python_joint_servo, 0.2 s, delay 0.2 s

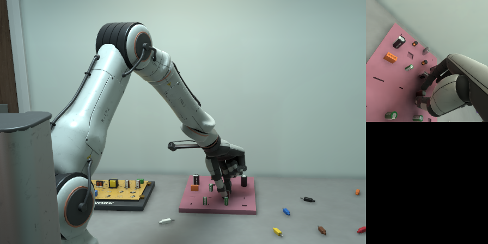R joints 22 35 97 -52 13 31, 706 -298 44, -5 -26 -96, 96 -28 3, 5, tips 30 45 177, 30 86 178, 8 57 91, -14 53 83, -30 54 77. Torso joints 488. Base. Camera -658 -344 593, 96 14 -23, 13 -99 -3
arm.servo_j([0.386, 0.610, 1.696, -0.901, 0.227, 0.537])
arm.gripper.move(0.005)
arm.move_thumb(0.030, 0.045, 0.177)
arm.move_index(0.030, 0.086, 0.178)
arm.move_middle(0.008, 0.057, 0.091)
arm.move_ring(-0.014, 0.053, 0.083)
arm.move_little(-0.030, 0.054, 0.077)
torso.move(0.488)
base.move(0.000, 0.000, 0.000)

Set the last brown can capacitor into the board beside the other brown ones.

arm.gripper.move(0.000)
arm.move_thumb(0.030, 0.049, 0.177)
arm.move_index(0.031, 0.080, 0.177)
arm.move_middle(0.008, 0.058, 0.091)
arm.move_ring(-0.014, 0.054, 0.083)
arm.move_little(-0.029, 0.053, 0.078)
